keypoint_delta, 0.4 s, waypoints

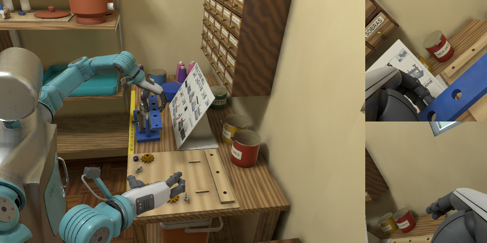R -55 469 480, -3 40 92, 100 -2 4, 96, tips 15 -12 123, 21 106 124, 4 106 125. L -103 558 975, 0 100 0, -99 0 -17, 34, tips 15 -22 124, 24 -72 126, 6 -72 125. Base. Camera 1616, 1 54 84, 100 -3 0

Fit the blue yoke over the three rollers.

R500500500 L443482640516499501485500499t502476493i499512497m499512496 B500500500
